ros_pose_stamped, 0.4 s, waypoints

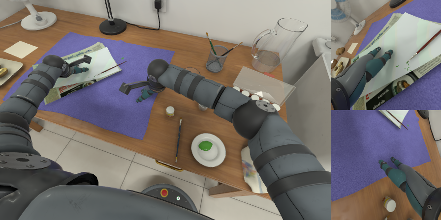R 415 169 774, -23 -25 -94, 68 65 -34, 49, tips 69 88 87, 35 146 93, 5 158 97, -23 148 93, -49 124 82. L 448 572 738, -3 2 -100, -69 -72 1, 49, tips 69 -88 87, 34 -147 92, 6 -157 97, -23 -148 93, -49 -124 82. Camera 118 25 1280, 50 17 -85, 32 -95 0
right_pose: {position: {x: 0.4153, y: 0.1686, z: 0.7738}, orientation: {x: -0.386, y: -0.907, z: 0.162, w: 0.056}}
right_gripper: {position: 0.0491}
right_thumb: {thumb_x: 0.0685, thumb_y: 0.0878, thumb_z: 0.0868}
right_index: {index_x: 0.0346, index_y: 0.1460, index_z: 0.0934}
right_middle: {middle_x: 0.0050, middle_y: 0.1577, middle_z: 0.0967}
right_ring: {ring_x: -0.0229, ring_y: 0.1478, ring_z: 0.0931}
right_little: {little_x: -0.0491, little_y: 0.1239, little_z: 0.0817}
left_pose: {position: {x: 0.4484, y: 0.5721, z: 0.7381}, orientation: {x: -0.927, y: 0.374, z: 0.016, w: 0.002}}
left_gripper: {position: 0.0491}
left_thumb: {thumb_x: 0.0688, thumb_y: -0.0878, thumb_z: 0.0868}
left_index: {index_x: 0.0339, index_y: -0.1466, index_z: 0.0925}
left_middle: {middle_x: 0.0062, middle_y: -0.1571, middle_z: 0.0975}
left_ring: {ring_x: -0.0229, ring_y: -0.1478, ring_z: 0.0935}
left_little: {little_x: -0.0491, little_y: -0.1242, little_z: 0.0816}

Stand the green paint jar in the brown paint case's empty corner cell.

right_pose: {position: {x: 0.4141, y: 0.1667, z: 0.7692}, orientation: {x: -0.386, y: -0.904, z: 0.173, w: 0.060}}
right_gripper: {position: 0.0470}
right_thumb: {thumb_x: 0.0683, thumb_y: 0.0878, thumb_z: 0.0869}
right_index: {index_x: 0.0342, index_y: 0.1453, index_z: 0.0940}
right_middle: {middle_x: 0.0058, middle_y: 0.1573, middle_z: 0.0972}
right_little: {little_x: -0.0489, little_y: 0.1236, little_z: 0.0818}
left_pose: {position: {x: 0.4465, y: 0.5780, z: 0.7361}, orientation: {x: -0.927, y: 0.374, z: 0.019, w: -0.003}}
left_gripper: {position: 0.0472}
left_thumb: {thumb_x: 0.0682, thumb_y: -0.0877, thumb_z: 0.0869}
left_index: {index_x: 0.0339, index_y: -0.1465, index_z: 0.0926}
left_middle: {middle_x: 0.0062, middle_y: -0.1531, middle_z: 0.1024}
left_ring: {ring_x: -0.0229, ring_y: -0.1476, ring_z: 0.0934}
left_little: {little_x: -0.0492, little_y: -0.1243, little_z: 0.0817}
